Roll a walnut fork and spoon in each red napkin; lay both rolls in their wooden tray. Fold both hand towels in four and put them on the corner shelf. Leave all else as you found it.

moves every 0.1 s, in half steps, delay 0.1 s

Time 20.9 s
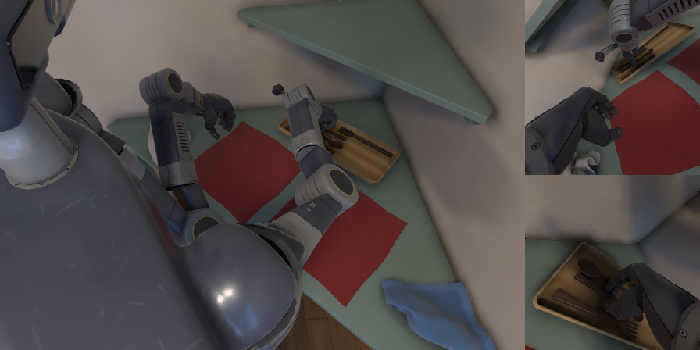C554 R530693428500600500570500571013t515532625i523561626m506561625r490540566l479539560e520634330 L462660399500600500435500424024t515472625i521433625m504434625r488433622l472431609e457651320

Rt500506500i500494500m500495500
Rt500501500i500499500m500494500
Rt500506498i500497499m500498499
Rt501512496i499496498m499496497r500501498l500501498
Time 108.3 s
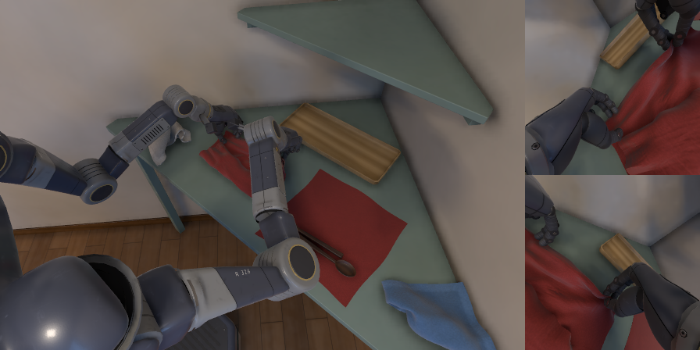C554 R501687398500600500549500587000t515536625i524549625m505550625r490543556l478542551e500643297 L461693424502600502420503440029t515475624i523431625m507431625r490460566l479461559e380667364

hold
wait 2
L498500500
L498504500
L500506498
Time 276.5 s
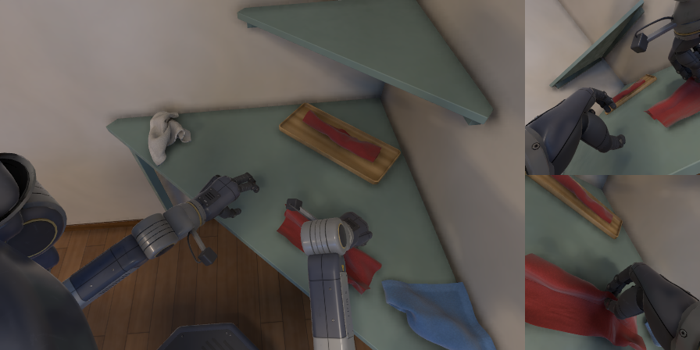C554 R536690332500600500574500568001t515535623i524551625m507552624r490542558l478541553e522663239 L478670350540582541443557441054t515488624i523418625m506419625r490460566l478461559e379664274

R498510498
R498510498
R498510498t500498500i500505501m500506501r500499501l501500502
R498510498t500488501i501516502m500518502r500498503l500500502
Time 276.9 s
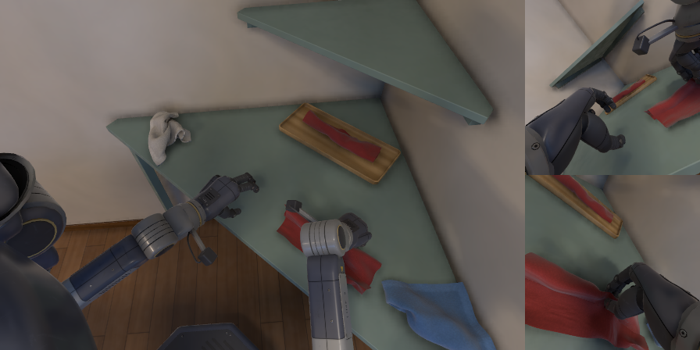C554 R536691332500600500573500568001t515535624i524550625m506552624r490542559l478541553e521664239 L478670350540582541443558441054t515488624i523418625m506419625r490460566l478461559e379664274

R498510498t500482501i501525501m500521502r500499503l501499506
Rt500483500i500519500m500522502
R498502498t500490500i499514499m500513500r500500502l501498503
Rr500500502l500500501 L498498498
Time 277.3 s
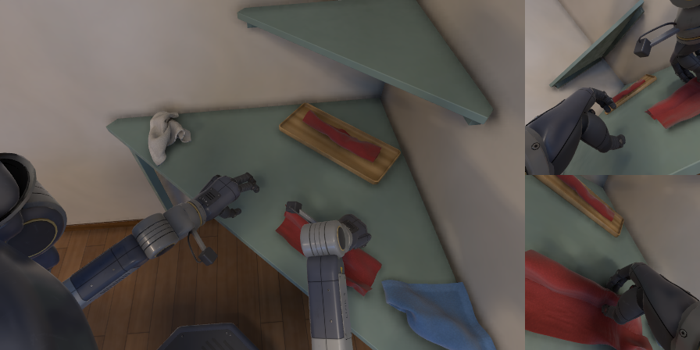C554 R536693332500600500573500568037t515519625i524572626m506572625r490541562l479540558e521664238 L478670350540582541443557441054t515488624i523418625m506419625r490460566l478461559e379665274

R498502500r500500502l500500501
Rr500500502
R498502500i500501500r500500502
hold
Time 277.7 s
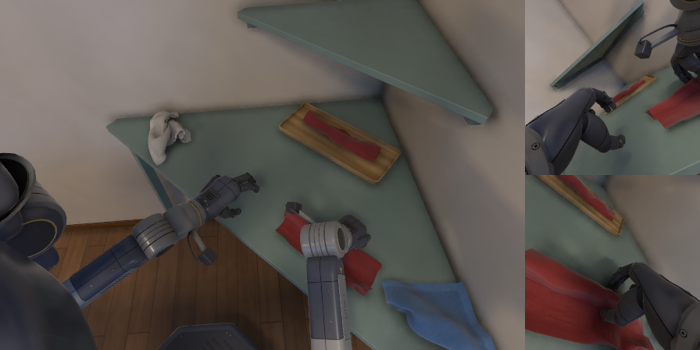C554 R536693332500600500574500568048t515515624i523578625m507579625r490541564l479539560e520664238 L478670350540582541443558441054t515488624i523418625m506419625r490460566l478461559e379665274

R498500498
R500500498
R500500498
hold
R498500500
hold
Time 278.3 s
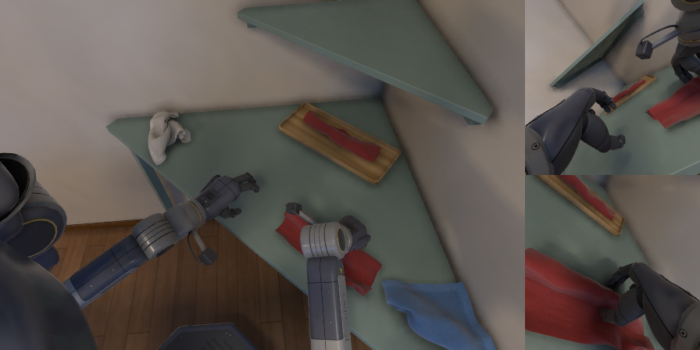C554 R536694332500600500573500568048t515515624i524578625m507579625r490541566l479539560e520665238 L478670350540582541443557441054t515488624i523418625m506419625r490460566l478461559e379665274

hold
R498500498
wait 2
R498498498t500496500i500504500m500504500
R496498497t500487500i500512500m500512500
R495500495t500485500i500514500m500514500
R493500493
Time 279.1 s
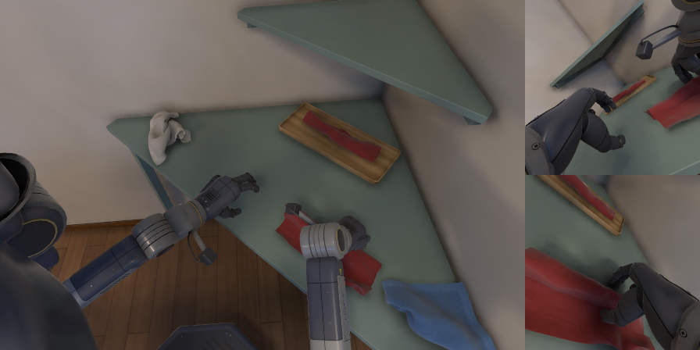C554 R536694331500600500573500568056t515512625i524583626m507583625r490541566l479539560e520665238 L478670350540582541443557441054t515488624i523418625m506419625r490460566l478461559e379665274

R493500493
R493498493
R495498495
R495498495
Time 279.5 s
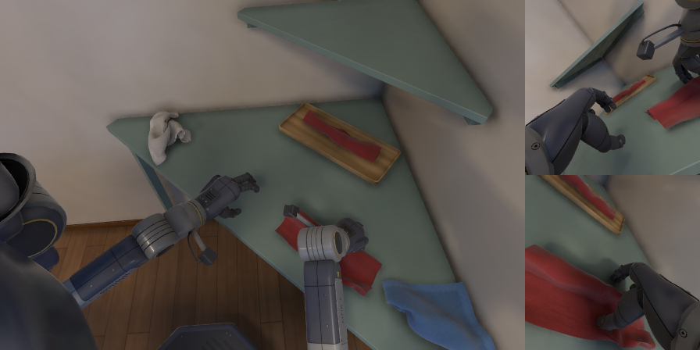C554 R534694330500600500574500568078t515500624i524593625m507593625r490541566l479539560e518666237 L478670350540582541443557441054t515488624i523418625m506419625r490460566l478461559e379665274

R495500495
R497500495
hold
R498498498
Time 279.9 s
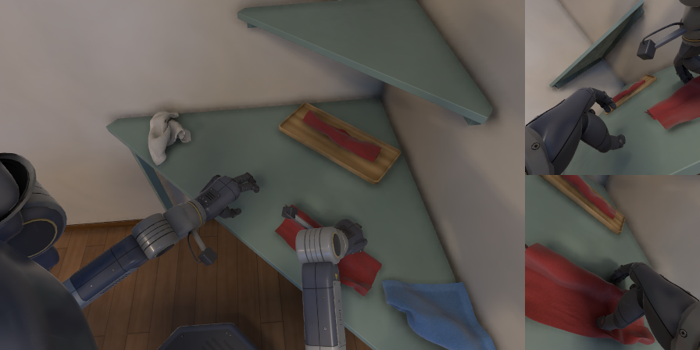C554 R534694329500600500573500568078t515500624i524593625m507593625r490541566l479539560e518666236 L478670350540582541443557441054t515488624i523418625m506419625r490460566l478461559e379665274

hold
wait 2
R498500498503496496500
R496500497505492495500
R496500497505494497500
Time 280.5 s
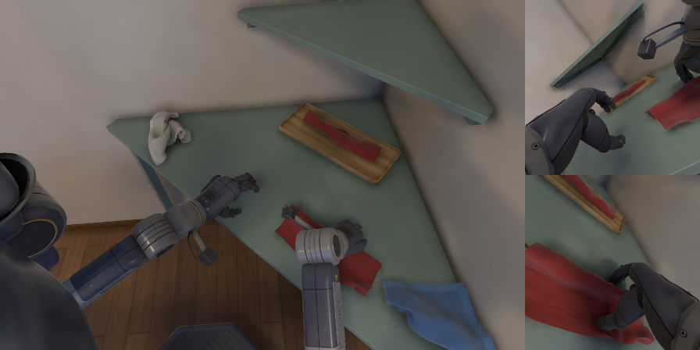C554 R534694329501600501573499569078t515500624i524593625m507593625r490541566l479539560e517666235 L478670350540582541443557441054t515488624i523418625m506419625r490460566l478461559e379665274

R498500500502498498500t500496500i500505500m500505500
R496500497t500486498i500513499m500513500
R497500495t501484497
R495500495t501486496
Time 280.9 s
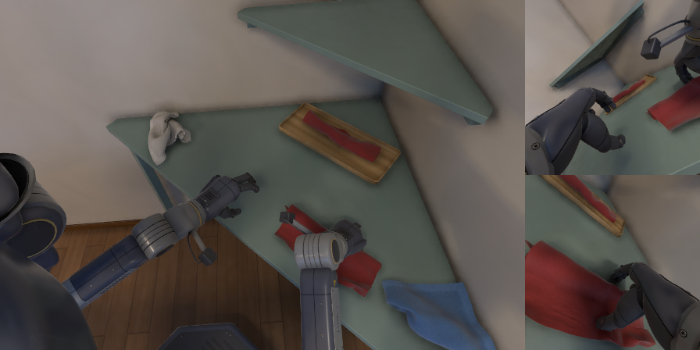C554 R533694329503600502571496571088t515496624i524599626m507598625r490541566l479539560e516667234 L478670350540582541443557441054t515488624i523418625m506419625r490460566l478461559e379665274

R495500495t501494498
R495498493t500501500
R495498493t499504502
R495498493
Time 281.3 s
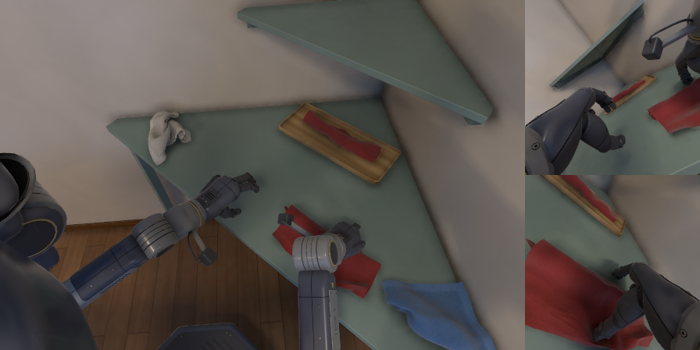C554 R533694328503600503571496571096t516483621i524606624m507606625r490541566l479539560e514668233 L478670350540582541443557441054t515488624i523418625m506419625r490460566l478461559e379665274

R493498495
R495500495
hold
R498498498
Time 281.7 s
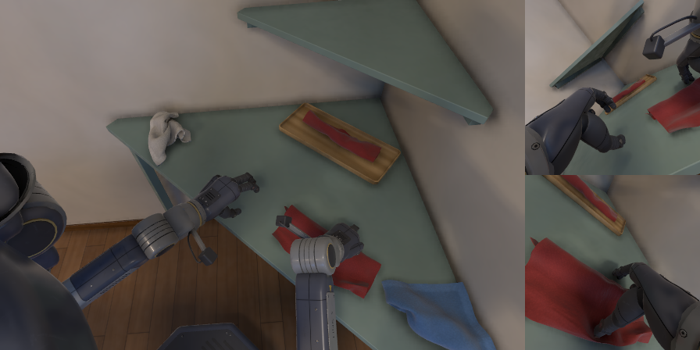C554 R532694327503600503571496571096t515487623i524606624m507606625r490541566l479539560e513668232 L478670350540582541443557441054t515488624i523418625m506419625r490460566l478461559e379665274

hold
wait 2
R500490500
R500480500
R498480500
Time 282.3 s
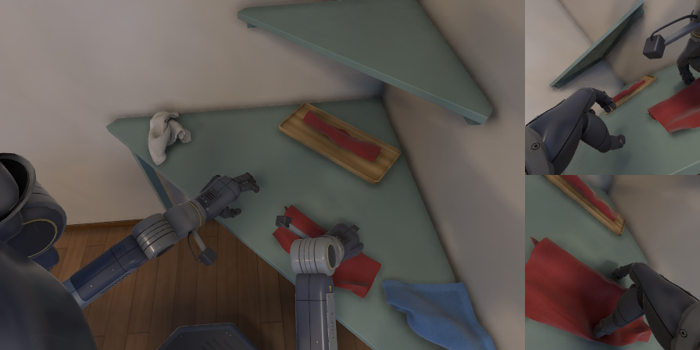C554 R532693327503600502571496571096t515487623i524606624m507606625r490541566l479539560e513668232 L478670350540582541443557441054t515488624i523418625m506419625r490460566l478461559e379665274

R498484500t500509502i500496501m500496500e514494504
R500490500t500517502i500488501m500488500e515494504
R502494502500498500500i500488501m500488500e512494504
R503496505498498502500t500511500i500488500m500488500
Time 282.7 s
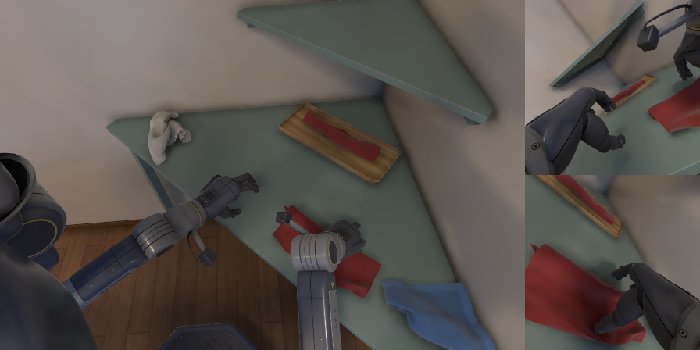C554 R532690327503600503571496570091t515495624i524601626m507601625r490541566l479539560e516667233 L478670350540582541443557441054t515488624i523418625m506419625r490460566l478461559e379665274

R505496505498498502500t500509499i500489499m500488500
R505496505t500510500i500489500m500488500
R505496507500498502500t500506500i500495500m500490500
R507498507500496502500t500505500i500494500m500495500
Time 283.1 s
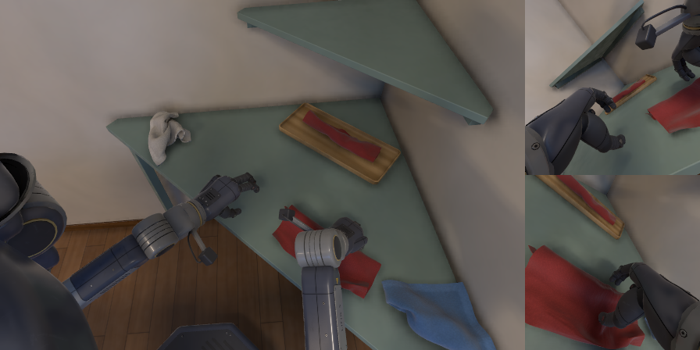C554 R533689328502600501570498572064t515508624i523587625m507588625r490541566l479539560e518666235 L478670350540582541443558441054t515488624i523418625m506419625r490460566l478461559e379665274

R507498507t500501500i500499500m500499500
R505498507498498500500t501506500i500496500m500498500r500500499l500500498
R503498507t501500500i500499500m500499500r500499500l500500499
R503498505500498502500t500505500i500496500m500496500r500500499
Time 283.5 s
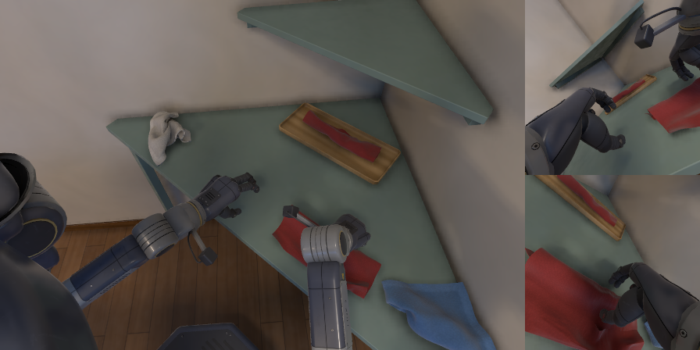C554 R534689330501600501568499573053t515513624i523581625m507581625r490541566l479539560e521664236 L478670350540582541443557441054t515488624i523418625m506419625r490460566l478461559e379665274

R502498502500498502500t500499500i500499500m500499500r500500501l500500501
Rr500500501
R500500500t500498500i500501500m500501500
hold
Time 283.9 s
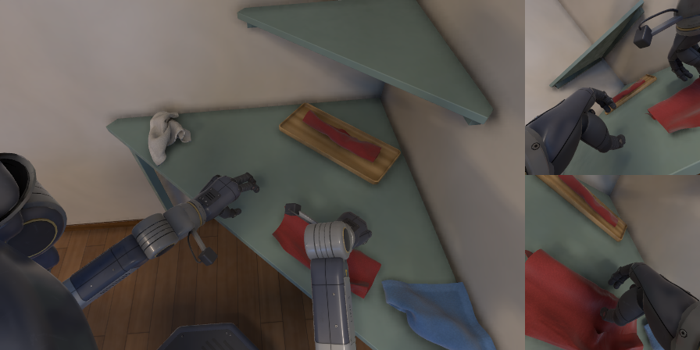C554 R535689331500600500567500574048t515516625i523578625m507578625r490540566l478539559e522664237 L478670350540582541443557441054t515488624i523418625m506419625r490460566l478461559e379665274

R498502500
R498502498
R498502498
R498504500
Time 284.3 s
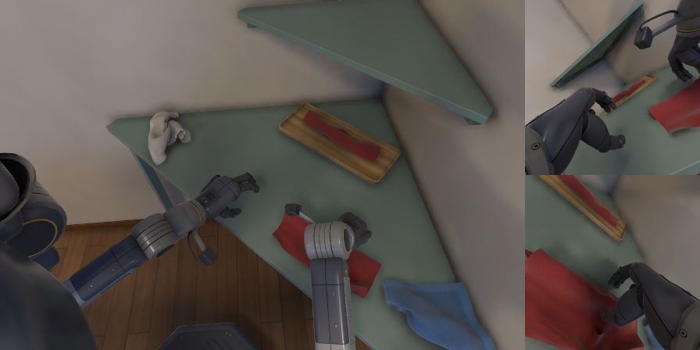C554 R535689331500600500567500574049t515515625i523579625m507579625r490540566l478539560e521664237 L478670350540582541443557441054t515488624i523418625m506419625r490460566l478461559e379665274

R498508500
R498510498
R500512498
R500514500
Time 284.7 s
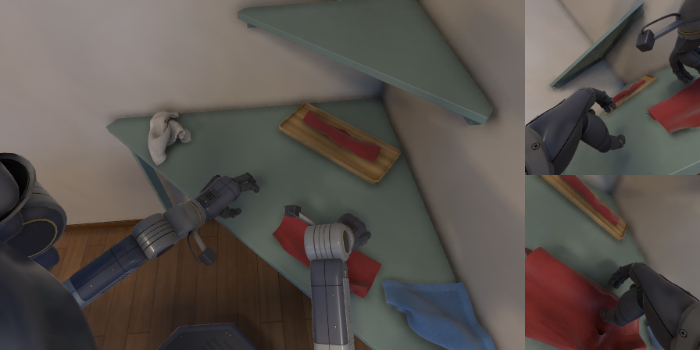C554 R535691331500600500567500574049t515515625i523579625m507579625r490540566l478539560e521664237 L478670350540582541443557441054t515488624i523418625m506419625r490460566l478461559e379665274

R498514500
hold
hold
hold
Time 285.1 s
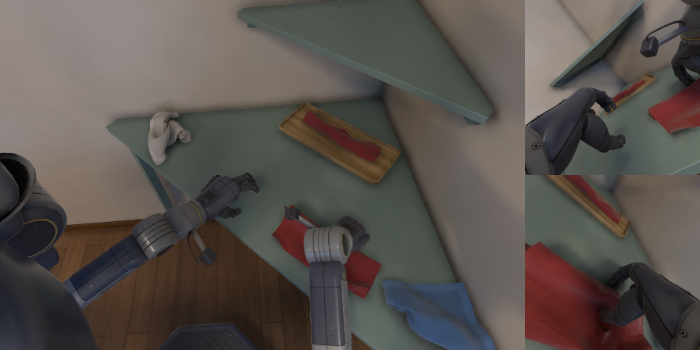C554 R535694331500600500567500574049t515515625i523579625m507579625r490540566l478539560e519665236 L478670350540582541443557441054t515488624i523418625m506419625r490460566l478461559e379665274

R498500500
R498502500
R498504498
R498504498
hold
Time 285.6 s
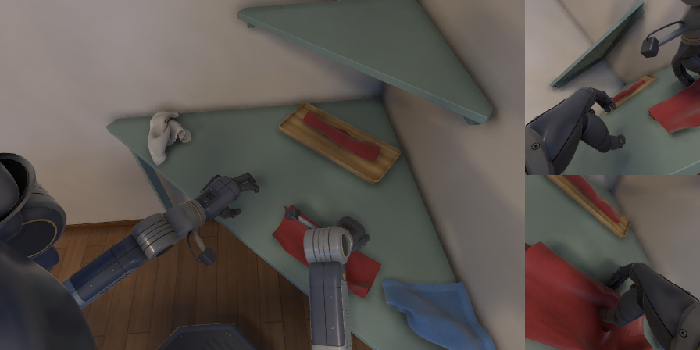C554 R535694331500600500567500574049t515515624i523579625m507579625r490540566l478539560e519665236 L478670350540582541443558441054t515488624i523418625m506419625r490460566l478461559e379665274

R500506500t500499500
hold
Rm500501500
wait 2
R498504498
hold
Rt500505500i500495500m500496500
hold
Rm500495500
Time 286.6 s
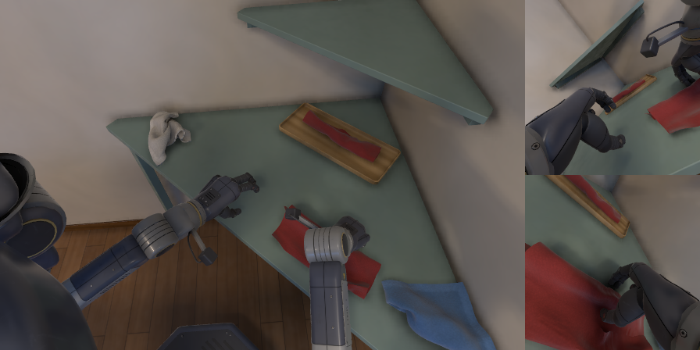C554 R535694331500600500567500574048t515515624i523577625m507578625r490540566l478539560e519665236 L478670350540582541443558441054t515488624i523418625m506419625r490460566l478461559e379665274

Rt500505500i500495500m500495500
Ri500495500m500496500
Rt500505500i500495500m500495500
Rt500505500i500495500m500495500
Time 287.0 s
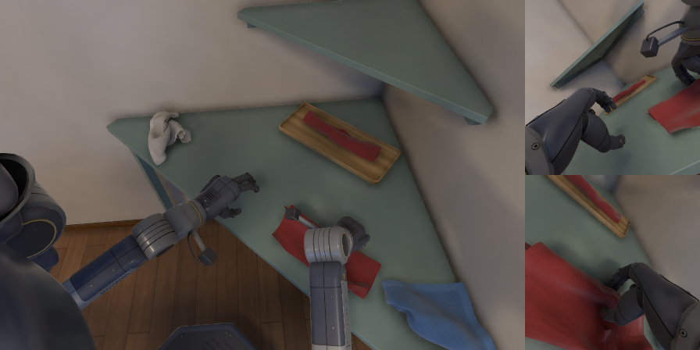C554 R535694331500600500567500574039t515517624i523571625m506572625r490540566l478539560e519665236 L478670350540582541443558441054t515488624i523418625m506419625r490460566l478461559e379665274

Rt500505500i500495500
Rt500505500i500495500m500495500
Rt500506500i500495500m500495500
Rt500506500i500495500
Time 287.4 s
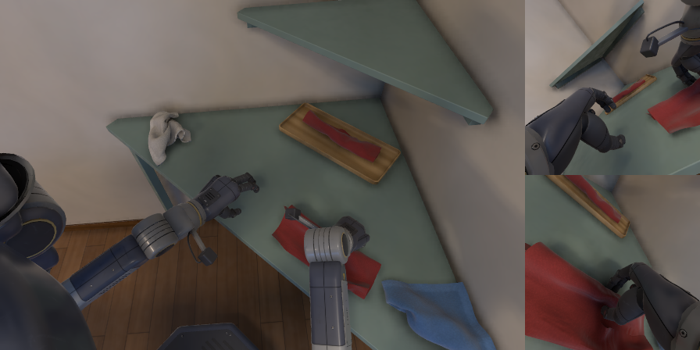C554 R535694331499600500567501574032t515519625i523566625m506567625r490540566l478539560e519665236 L478670350540582541443558441054t515488624i523418625m506419625r490460566l478461559e379665274

Rt500507500i500495500m500495500
Rt501507500i500495500m500495500
Rt501507499i500495500m500495500
Rt501508499i500494500m500495500
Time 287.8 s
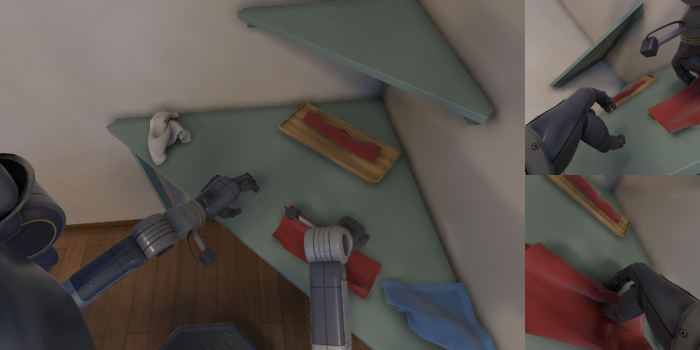C554 R535694331499600500567501574021t515524625i524560626m506560625r490540566l478539560e519665236 L478670350540582541443558441054t515488624i523418625m506419625r490460566l478461559e379665274

Rt500508500i500494500m500495500
Rt500503500i500493500m500494500
Ri500497499m500494499
R498506498m500493499
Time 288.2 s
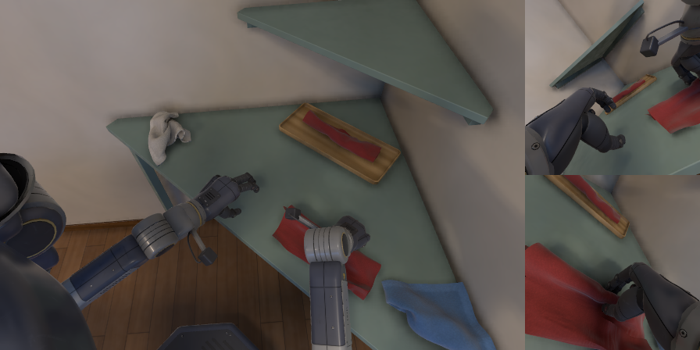C554 R535694331500600500568500574018t515524626i525557627m507557626r490540566l478539560e519665236 L478670350540582541443558441054t515488624i523418625m506419625r490460566l478461559e379665274

Rm499492499
Rt501512498i499493498m499496498
Rt502521495i498490497m499493495r500500497l501500498
Rt503528492i497487496m499490493
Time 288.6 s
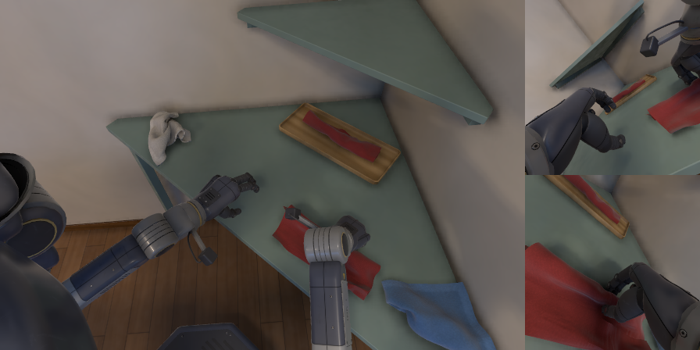C554 R535694331500600500567500574018t514522626i524555626m507555627r490540566l478539560e519665236 L478670350540582541443557441054t515488624i523418625m506419625r490460566l478461559e379665274

R498504498t503529492i496486495m499489494r500500497l501501497
Rr500500497l501500497
R498506498t503527492r500500497
Rr500500497l500500498
